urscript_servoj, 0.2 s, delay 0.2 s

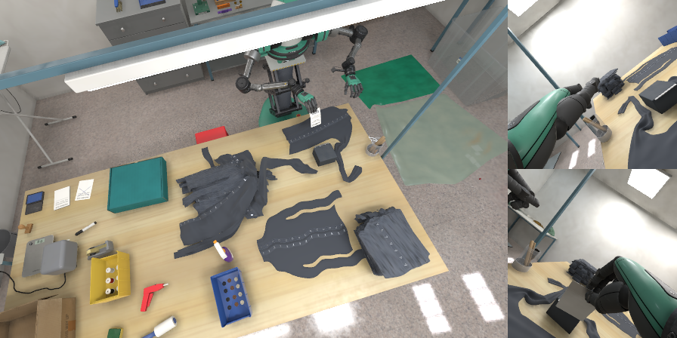R joints 61 41 -68 117 -8 -53 72, 583 -13 227, 66 22 -72, 68 23 69, 0, tips 15 44 123, 20 55 125, 4 54 125, -12 50 121, -27 52 110. L joints 34 71 -32 125 18 -40 59, 571 235 238, 58 -11 -80, -79 14 -59, 0, tips 64 -96 80, 23 -80 105, 5 -84 111, -13 -78 105, -31 -68 91. Torso joints 229. Base. Camera 1468 -563 1450, -44 5 -90, 27 96 -8
servoj([1.0626, 0.7072, -1.1874, 2.0466, -0.1396, -0.9335, 1.2505]) # right
rq_move(255) # right
set_thumb([0.015, 0.044, 0.123]) # right
set_index([0.020, 0.055, 0.125]) # right
set_middle([0.004, 0.054, 0.125]) # right
set_ring([-0.012, 0.050, 0.121]) # right
set_little([-0.027, 0.052, 0.110]) # right
servoj([0.5951, 1.2373, -0.5619, 2.1866, 0.3109, -0.6962, 1.0309]) # left
rq_move(255) # left
set_thumb([0.064, -0.096, 0.080]) # left
set_index([0.023, -0.080, 0.105]) # left
set_middle([0.005, -0.084, 0.111]) # left
set_ring([-0.013, -0.078, 0.105]) # left
set_little([-0.031, -0.068, 0.091]) # left
set_torso([0.229])
set_base([0.000, 0.000, 0.0000])

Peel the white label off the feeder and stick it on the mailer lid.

servoj([1.0631, 0.7057, -1.1873, 2.0451, -0.1384, -0.9344, 1.2501]) # right
set_thumb([0.015, 0.055, 0.119]) # right
set_index([0.020, 0.047, 0.122]) # right
set_middle([0.004, 0.048, 0.122]) # right
set_thumb([0.064, -0.095, 0.080]) # left
